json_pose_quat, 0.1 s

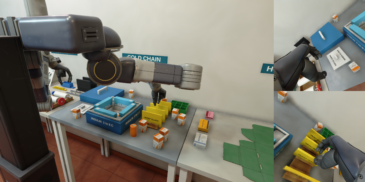R 574 -211 142, 0 0 -100, 100 -1 0, 21, tips 15 29 125, 24 65 125, 7 65 125, -10 40 66, -22 39 60. L 383 389 252, 0 0 -100, -100 0 0, 48, tips 15 -15 124, 23 -78 125, 6 -78 125, -10 -40 66, -21 -39 60. Base. Camera -312 -538 589, 82 44 -36, 47 -88 0
{"right": {"position": [0.574, -0.211, 0.142], "rotation": [0.000, -0.710, -0.704, -0.001], "gripper": 0.021, "thumb": [0.015, 0.029, 0.125], "index": [0.024, 0.065, 0.125], "middle": [0.007, 0.065, 0.125], "ring": [-0.010, 0.040, 0.066], "little": [-0.022, 0.039, 0.060]}, "left": {"position": [0.383, 0.389, 0.252], "rotation": [0.001, 0.708, -0.707, 0.002], "gripper": 0.048, "thumb": [0.015, -0.015, 0.124], "index": [0.023, -0.078, 0.125], "middle": [0.006, -0.078, 0.125], "ring": [-0.010, -0.040, 0.066], "little": [-0.021, -0.039, 0.060]}, "base": [0.000, 0.000, 0.000]}

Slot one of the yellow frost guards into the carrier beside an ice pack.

{"right": {"position": [0.573, -0.210, 0.125], "rotation": [0.001, -0.708, -0.707, -0.001], "middle": [0.007, 0.064, 0.124], "little": [-0.021, 0.039, 0.059]}, "left": {"thumb": [0.015, -0.014, 0.124], "index": [0.023, -0.079, 0.125], "middle": [0.007, -0.078, 0.125], "ring": [-0.010, -0.040, 0.067], "little": [-0.021, -0.039, 0.059]}}
